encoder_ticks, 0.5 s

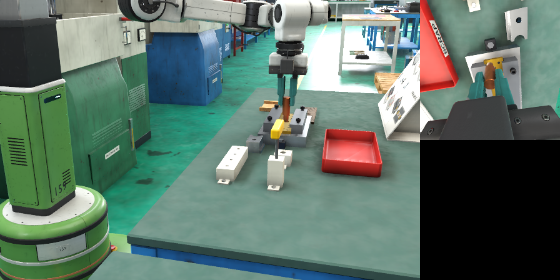R joints -46 82 87 105 -83 -95 30, 761 -54 122, 0 0 -100, -100 -2 0, 19. Torso joints 393. Base. Camera 911 -1238 398, -28 91 -31, 96 29 -1
1521,2977,3038,3242,1106,969,2395,19,393,0,0,2048

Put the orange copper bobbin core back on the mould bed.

1371,2971,3056,3268,1115,978,2518,0,393,0,0,2048
